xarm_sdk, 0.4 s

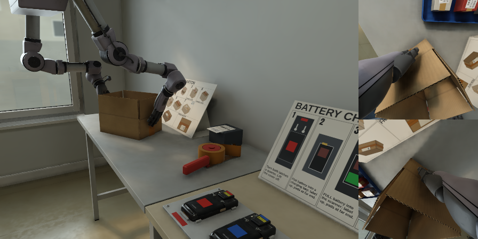R 445 -63 155, -38 91 -17, -1 -19 -98, 29, tips 56 104 74, 30 143 98, 5 154 101, -20 144 98, -44 122 85. L 364 137 154, 36 -92 -18, 14 -13 98, 29, tips 56 -104 74, 30 -142 98, 5 -154 102, -20 -143 99, -44 -122 85. Base. Camera -230 -1187 434, 59 76 -26, 79 -61 1
right.set_servo_cartesian([444.9, -62.5, 154.8, -100.0, 4.7, 21.8])
right.set_gripper_position(261)
right.move_thumb(55.6, 103.7, 74.1)
right.move_index(30.2, 142.7, 97.8)
right.move_middle(5.0, 153.6, 101.5)
right.move_ring(-20.0, 143.6, 98.4)
right.move_little(-44.2, 121.8, 85.1)
left.set_servo_cartesian([364.4, 137.0, 153.8, 100.2, 4.8, 22.0])
left.set_gripper_position(257)
left.move_thumb(55.6, -103.8, 74.0)
left.move_index(30.1, -142.0, 98.4)
left.move_middle(5.0, -153.7, 101.8)
left.move_ring(-19.9, -143.3, 99.3)
left.move_little(-44.3, -122.0, 85.5)
base.move(0.0, 0.0, 0.0)

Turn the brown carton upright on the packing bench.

right.set_servo_cartesian([444.8, -92.9, 183.8, -97.7, -0.2, 22.1])
right.set_gripper_position(214)
right.move_thumb(56.2, 104.2, 74.2)
right.move_index(30.2, 142.7, 96.4)
right.move_middle(5.0, 143.3, 111.6)
right.move_ring(-20.0, 144.5, 98.3)
right.move_little(-44.4, 121.7, 85.0)
left.set_servo_cartesian([342.7, 160.3, 184.8, 98.1, 0.0, 22.1])
left.set_gripper_position(204)
left.move_index(30.0, -143.0, 97.5)
left.move_middle(5.0, -141.2, 113.6)
left.move_ring(-19.7, -143.2, 98.4)
left.move_little(-44.1, -122.1, 85.3)
base.move(0.0, -0.1, 0.0)
